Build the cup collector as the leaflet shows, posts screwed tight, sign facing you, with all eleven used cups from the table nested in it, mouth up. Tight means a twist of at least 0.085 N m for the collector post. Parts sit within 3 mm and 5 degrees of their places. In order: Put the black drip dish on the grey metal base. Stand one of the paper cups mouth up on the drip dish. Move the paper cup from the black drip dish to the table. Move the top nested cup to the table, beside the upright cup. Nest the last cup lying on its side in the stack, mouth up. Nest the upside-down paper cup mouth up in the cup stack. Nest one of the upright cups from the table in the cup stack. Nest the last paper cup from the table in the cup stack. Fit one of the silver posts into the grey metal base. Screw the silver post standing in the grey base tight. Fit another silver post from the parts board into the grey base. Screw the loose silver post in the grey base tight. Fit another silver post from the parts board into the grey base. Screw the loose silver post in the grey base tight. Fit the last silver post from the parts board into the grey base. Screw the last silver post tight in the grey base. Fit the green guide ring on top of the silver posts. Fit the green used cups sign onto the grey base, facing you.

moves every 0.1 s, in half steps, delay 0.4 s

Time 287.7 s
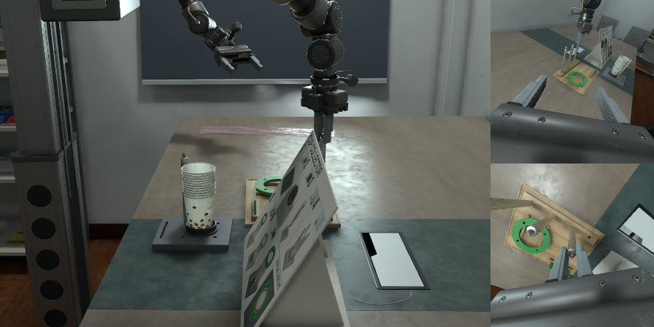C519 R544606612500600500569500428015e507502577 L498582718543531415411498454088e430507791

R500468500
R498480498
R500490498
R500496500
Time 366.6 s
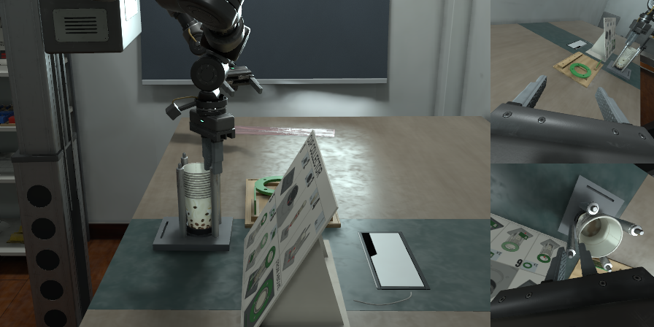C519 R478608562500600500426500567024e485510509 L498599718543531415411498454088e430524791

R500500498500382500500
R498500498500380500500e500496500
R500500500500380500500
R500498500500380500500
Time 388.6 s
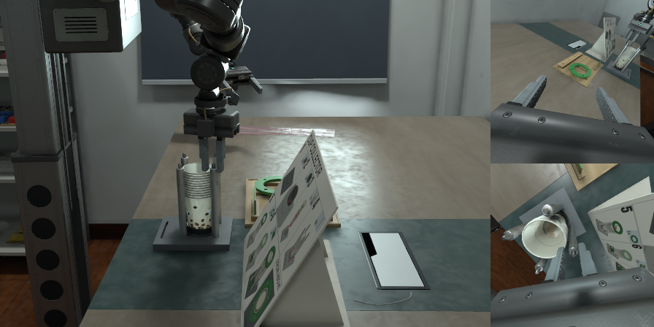C519 R478608562500600500599500486024e484510509 L498599718543531415411498454088e430524791

hold
hold
hold
hold
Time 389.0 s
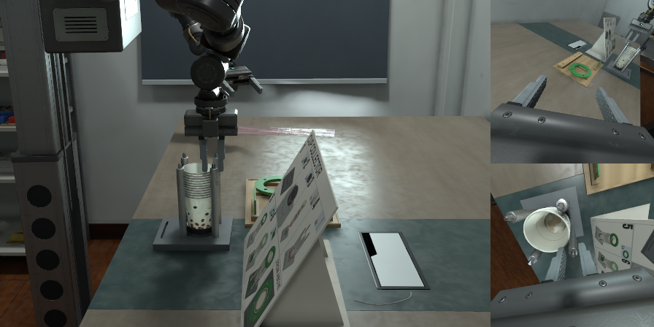C519 R478608562500600500600500498024e484511509 L498599718543531415411498454088e430524791

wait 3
R498500500500542500500
R498502500502584500500
R496502499502606500500e498498500
R496504499500610500500
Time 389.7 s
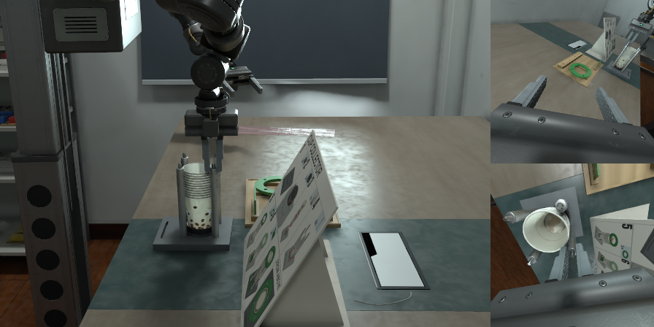C519 R479608562500600500600500498015e484511509 L498599718543531415411498454088e430524791

R496504499500610502500
R496504501500610502500
R496504501502608502500e500500500
R496506501502610500500
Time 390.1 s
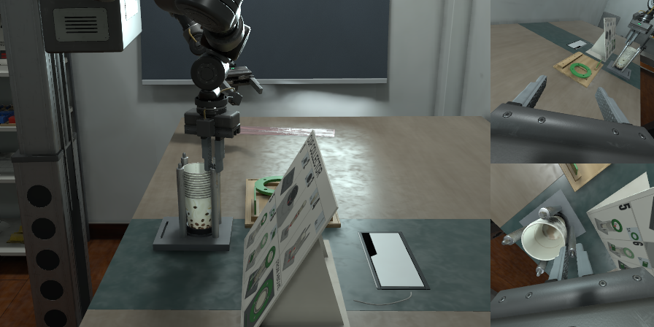C519 R479608562501600500585499447015e484510509 L498599718543531415411498454088e430524791

R495506503502610500500
R497506504500610500500
R500504502500610502500e504500503
R500504502500610502500
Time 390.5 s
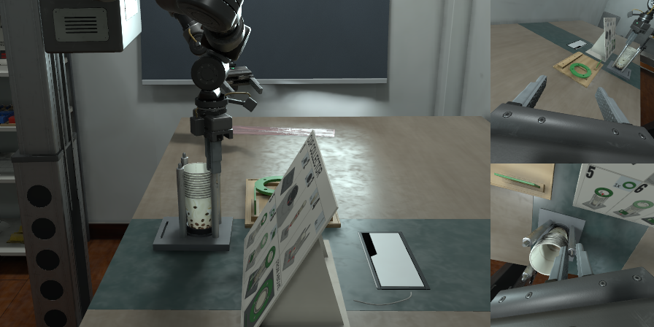C519 R479608562500600500526500403016e484510508 L498600718543531415411498454088e430524791

R500504502500610500500
R500504500500608500500e500502500
R500502500500610500500
R500502498500604500500
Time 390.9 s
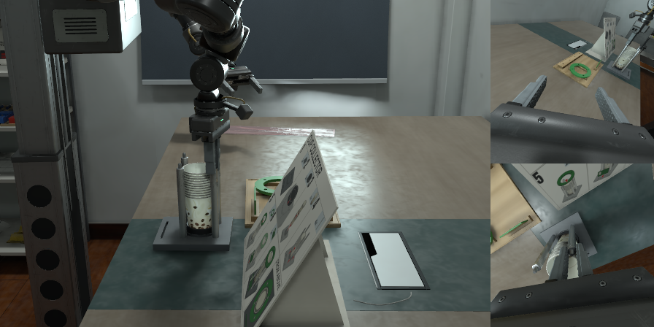C519 R478608562500600500452500412015e484510509 L498599718543531415411498454088e430524791

R498502498500566500500
R498502498500528500500
hold
hold
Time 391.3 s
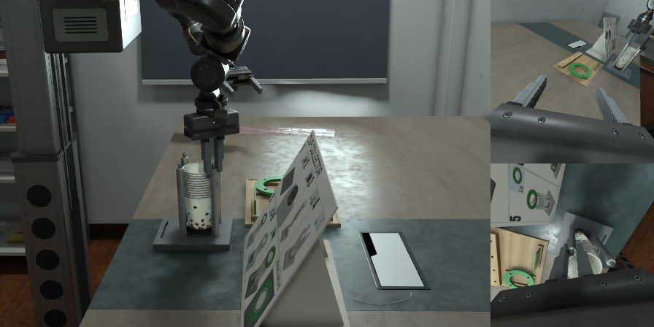C519 R478609562500600500405500468015e484511509 L498600718543531415411498454088e430524791

R498502498500500500517
hold
hold
hold
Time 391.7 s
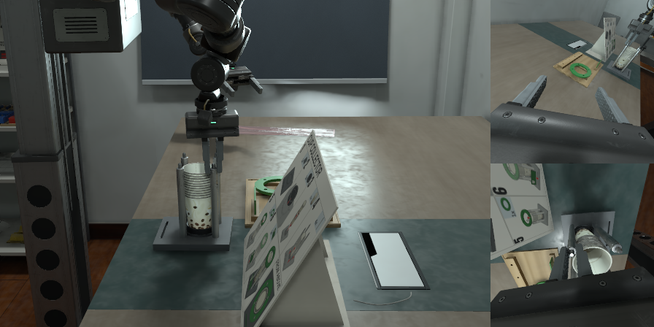C519 R479609562500600500401500488015e484511509 L498599718543531415411498454088e430524791

R500498500
R500494502
R500486502
R502472502e505474503
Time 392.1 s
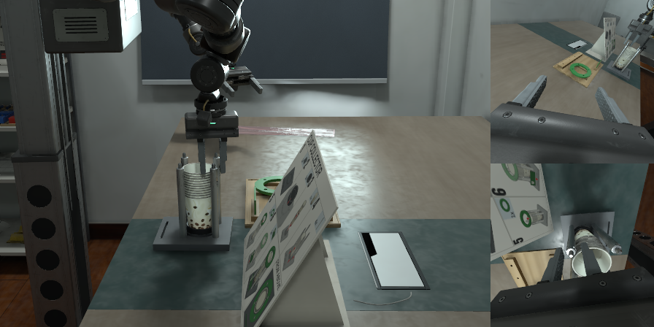C519 R478609562500600500401500488032e484511508 L498599718543531415411498454088e430524791

R505456505e509460508
R511438515500502500500e516446513
R519430526e521440525 Le500500500
R532434545500502500500
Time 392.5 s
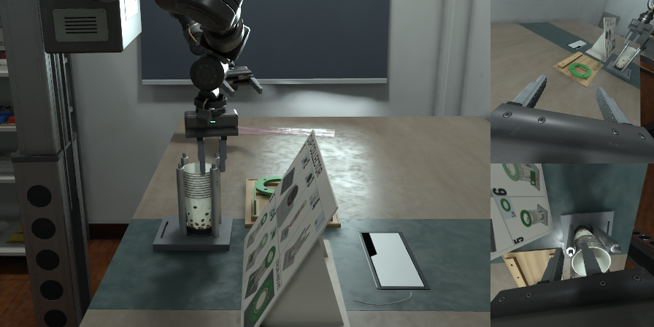C519 R478607562500600500401500488032e484509509 L498599718543531415411498454088e430524791

R544446564500502502500
R555468581500504502500
R563484590500504500503
R566496595
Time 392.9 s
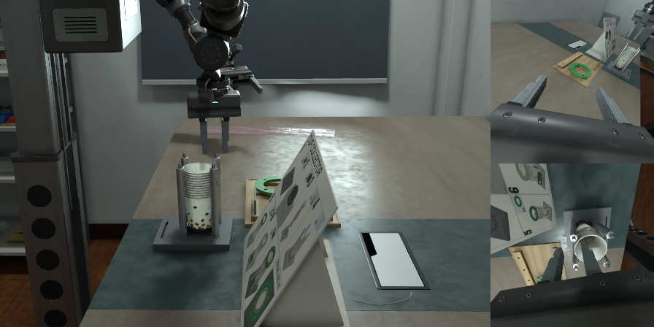C519 R481595566500600500401500489032e488498513 L498599718543531415411498454088e430524791

R568500596500502500500e544494597
R568506596500504500500e538498593
R567512593e532504594
R563524590500504498500e527524587
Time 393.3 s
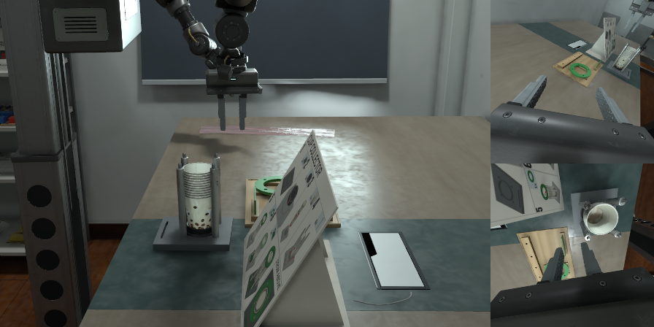C519 R493589583500600500400500492035e499493531 L498599718543531415411498454088e430524791

R562536586e522532590
R555554579502504500500e515546585
R552568574e512552582
R548582565500504498500
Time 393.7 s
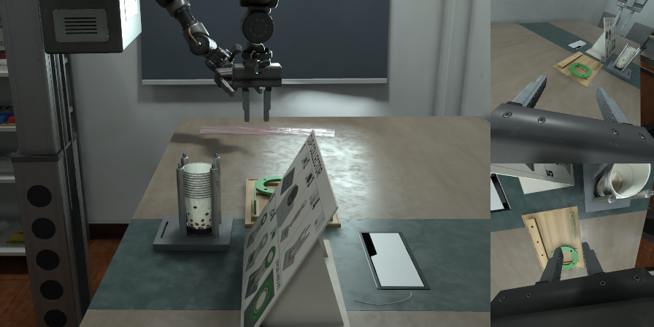C519 R505590599499600500400499494035e504493546 L498599718543531415411498454088e430524791

R545586560
R540596555500504498500
R539600551
R535604548500504498500
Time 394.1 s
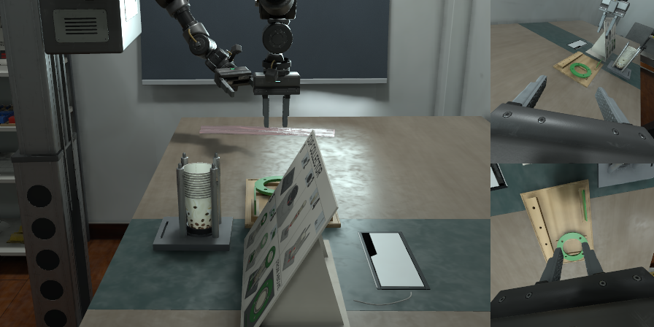C519 R516600616499600500400499496035e508502563 L498600718543531415411498454088e430525791

R532602543
R527596538500502498500
R523582529500502498500
R516562520
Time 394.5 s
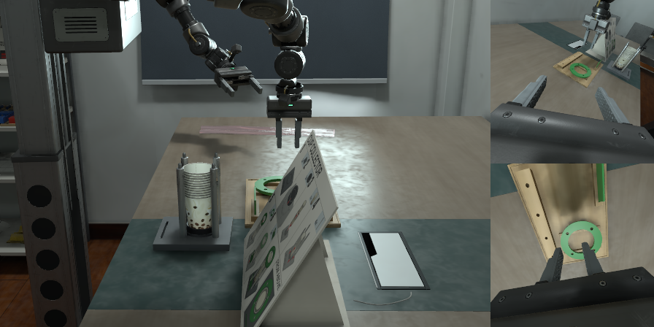C519 R525618628499600500400499498035e507516580 L498599718543531415411498454088e430524791

R512538511
R505520503
hold
hold
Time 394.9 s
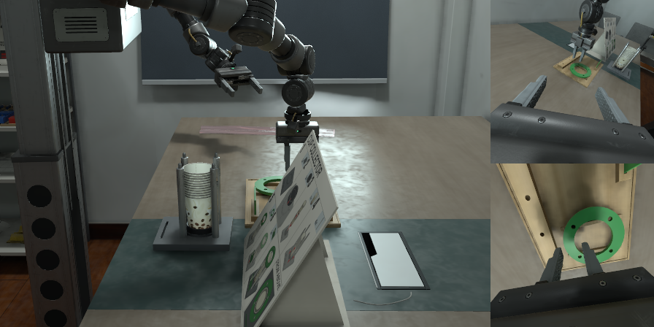C519 R530637637499600500400499500035e500532597 L498600718543531415411498454088e430524791

hold
hold
hold
hold
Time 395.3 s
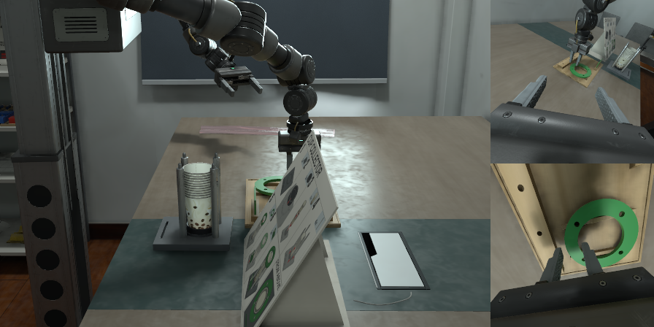C519 R532642639499600500400499500035e496537603 L498599718543531415411498454088e430524791

hold
R500502498
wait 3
R498502500
R498506500
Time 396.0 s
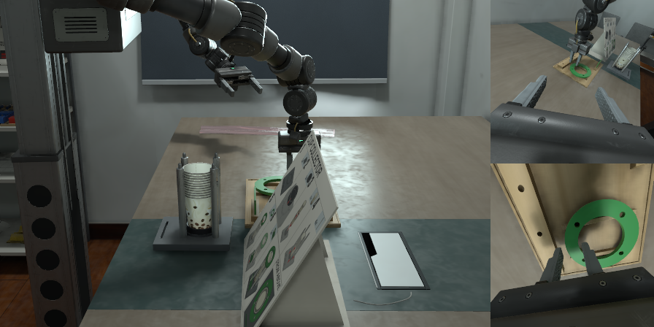C519 R532643638500600500400500501035e496537603 L498599718543531415411498454088e430524791

R500512498
R500516498
R500520498
R498520500
R500516500
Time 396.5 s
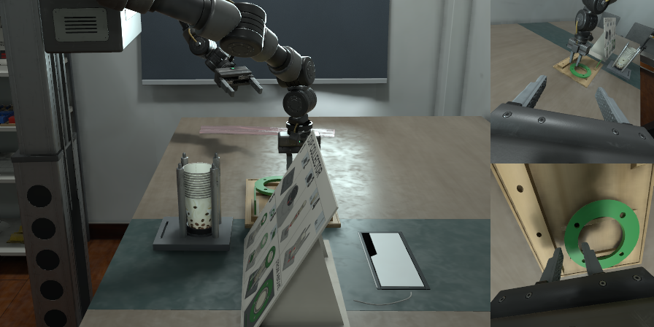C519 R532643638499600500400499500035e495538604 L498599718543531415411498454088e430524791

R500510500
hold
R500500500
R500500500500500500465
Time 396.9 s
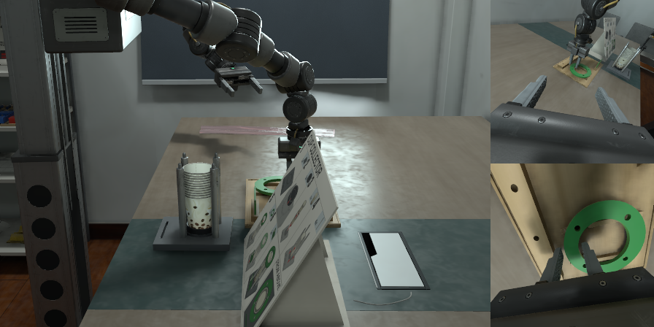C519 R532647638499600500400499500035e493541606 L498599718543531415411498454088e430524791

hold
R500500500
hold
hold
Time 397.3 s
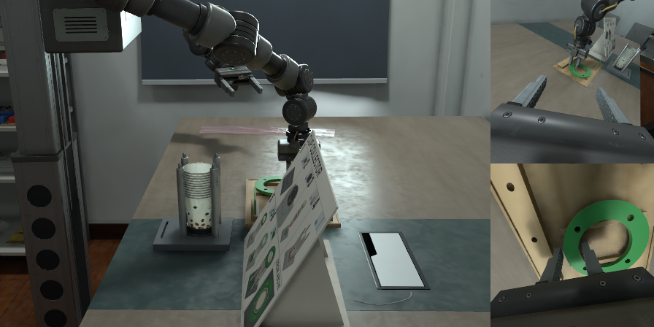C519 R532648638500600500400500500035e491543607 L498599718543531415411498454088e430524791

hold
R500492498
R500482498
R500466500
R498454500500500500500
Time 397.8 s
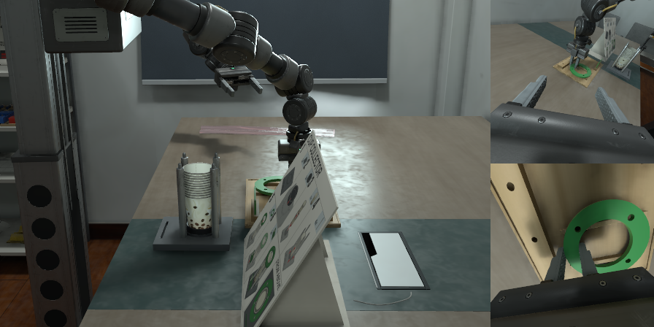C519 R532648638499600500400499500024e491543607 L498599718543531415411498454088e430524791

R500444498
R500444500
R498456500
R498472500
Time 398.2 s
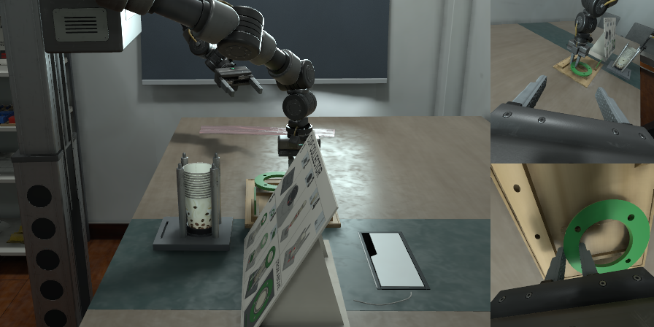C519 R532642638500600500400500501024e496537602 L498599718543531415411498454088e430524791

hold
R500496500
hold
hold
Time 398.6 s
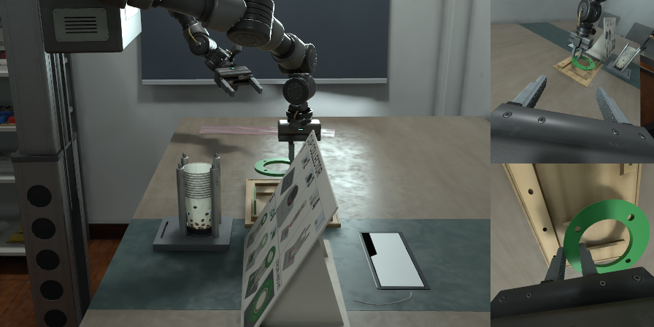C519 R532634638500600500400500500024e500531598 L498599718543531415411498454088e430524791

R497490495
R492478488
R484458478e522462451
R476444467e527450438
R468428457
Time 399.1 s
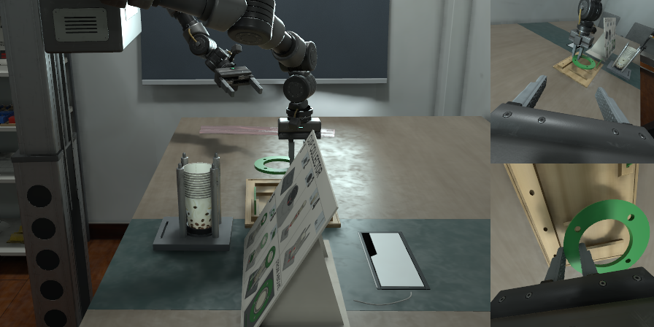C519 R532633638500600500400500501024e501530597 L498599718543531415411498454088e430524791

R463422450
R459418443
R455424440
R450432435500502502500
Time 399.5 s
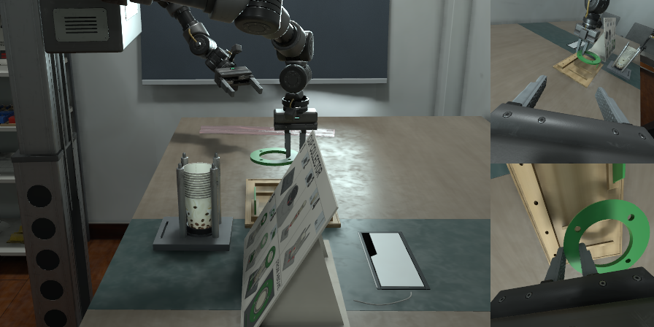C519 R527622632500600500400500501024e506521584 L498600718543531415411498454088e430524791

R447442430e498452418
R444454423
R441462419
R438478416
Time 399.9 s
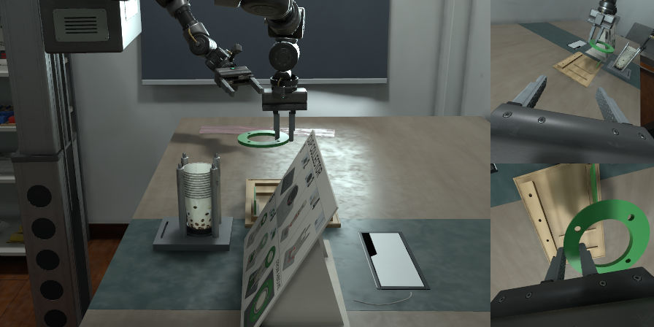C519 R519607620501600500400501501024e508510567 L498599718543531415411498454088e430524791

R436488413
R436498413
R436502413
R436508413 L500500500
